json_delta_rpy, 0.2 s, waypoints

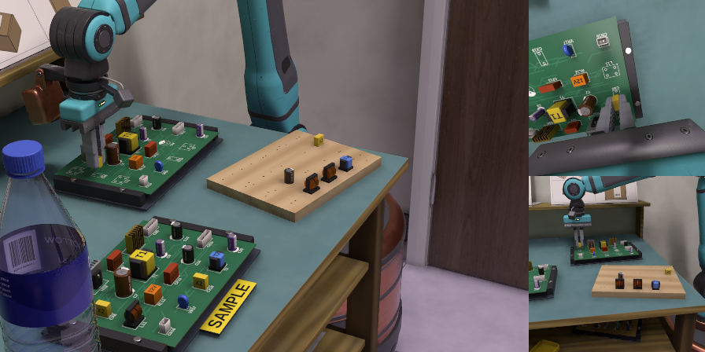R 714 72 903, 1 -1 -100, 98 21 1, 10. Camera 1655 1109 1582, -72 -52 -46, -58 82 -2

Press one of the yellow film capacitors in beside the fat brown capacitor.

{"arm": {"position": {"x": -0.5, "y": 0.5, "z": -9.3}, "grip": 0.00}}
